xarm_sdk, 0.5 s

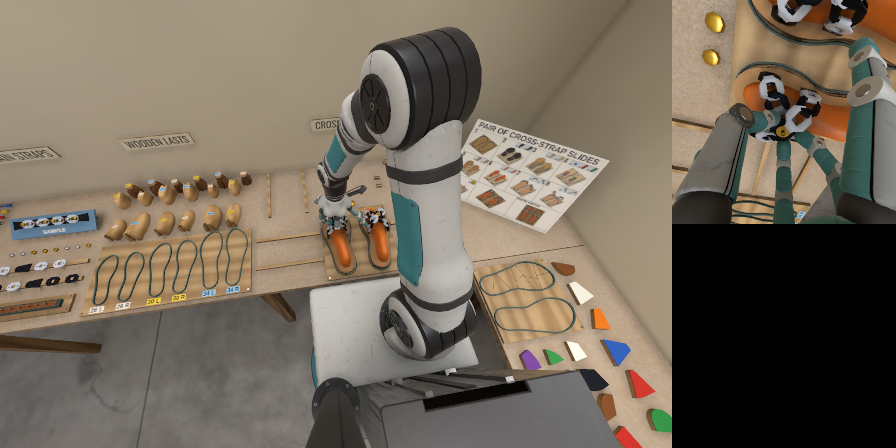R 449 112 102, 0 -2 -100, -79 61 -1, 26, tips 0 -21 147, 98 -32 141, 12 17 147, -13 17 147, -98 -32 140. Base. Camera 7 178 862, 49 -7 -87, -15 -99 0
arm.set_servo_cartesian([449.3, 111.9, 101.8, -179.4, -1.1, -127.8])
arm.set_gripper_position(141)
arm.move_thumb(0.0, -20.9, 146.6)
arm.move_index(97.7, -31.7, 140.8)
arm.move_middle(12.5, 17.3, 147.0)
arm.move_ring(-12.8, 17.0, 147.2)
arm.move_little(-98.1, -32.2, 140.4)
base.move(0.0, 0.0, 0.0)

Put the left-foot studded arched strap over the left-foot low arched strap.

arm.set_servo_cartesian([449.8, 111.1, 100.9, -180.1, -1.0, -127.8])
arm.set_gripper_position(155)
arm.move_thumb(0.0, -22.3, 146.7)
arm.move_index(97.6, -31.7, 140.9)
arm.move_middle(13.3, 18.4, 146.9)
arm.move_ring(-13.7, 18.3, 147.2)
arm.move_little(-97.8, -32.0, 140.6)
base.move(0.2, 0.0, 0.0)
